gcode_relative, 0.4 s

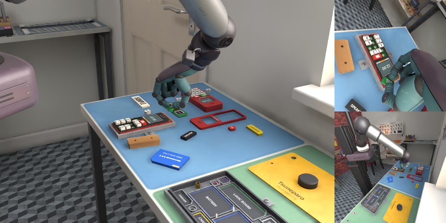R 476 -164 58, 1 0 -100, -10 99 0, 1, tips 18 34 106, 19 57 108, 6 44 63, -10 42 56, -22 42 51. Base. Camera -260 -647 450, 76 51 -41, 56 -83 0

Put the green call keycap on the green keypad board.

G91 G1 X-20.7 Y56.5 Z-4.5 A-0.1 B0.4 C33.1 S0.0
